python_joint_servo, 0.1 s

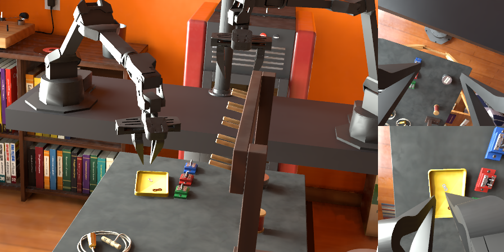R joints 41 45 57 2 79 17, 466 -110 862, -4 1 -100, -40 91 2, 17. L joints 59 20 66 3 97 63, 279 79 1043, -6 1 -100, -7 100 1, 66. Camera 1833 169 1489, -93 -12 -36, -16 99 7
right.servo_j([0.714, 0.788, 0.999, 0.033, 1.379, 0.290])
right.gripper.move(0.017)
left.servo_j([1.037, 0.342, 1.150, 0.052, 1.688, 1.107])
left.gripper.move(0.066)

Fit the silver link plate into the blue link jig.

right.servo_j([0.712, 0.839, 0.985, 0.025, 1.341, 0.265])
